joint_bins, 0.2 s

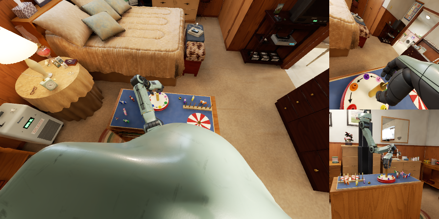R joints -42 27 77 -39 -94 73, 600 307 929, 5 -3 -100, 79 -61 6, 46, tips 20 24 148, 31 89 149, 8 89 149, -13 48 79. Torso joints 732. Base. Head 21 62. Camera 69 23 1696, 45 17 -88, 37 -93 0

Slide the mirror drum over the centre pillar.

120 138 115 128 129 132 140 128 124 128 128 132 128 128 132 128 128 128 128 128 128 128 128 128 128
